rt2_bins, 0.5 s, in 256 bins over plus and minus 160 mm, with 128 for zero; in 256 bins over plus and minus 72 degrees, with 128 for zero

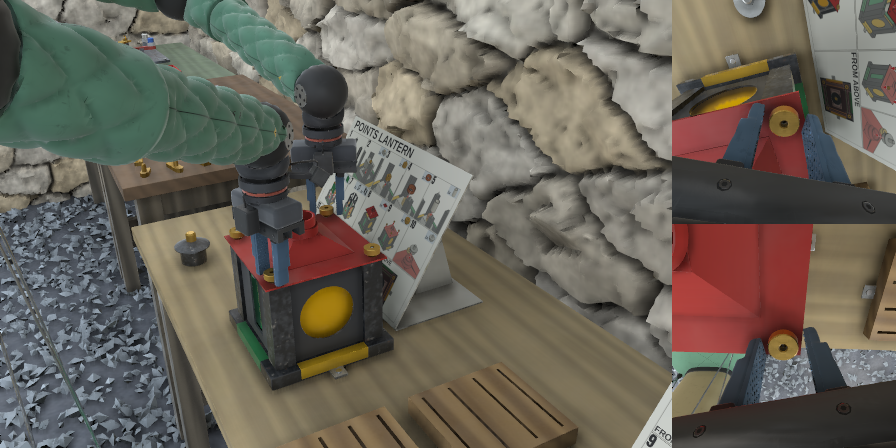R 522 -448 196, 0 0 -100, 25 -97 0, 36. L 693 -283 196, 0 0 -100, 88 -48 0, 36. Camera 250 -1220 660, 40 81 -43, 89 -46 -4

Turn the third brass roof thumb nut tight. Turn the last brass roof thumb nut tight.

0 128 128 128 128 128 234 172 128 129 128 128 128 234 172
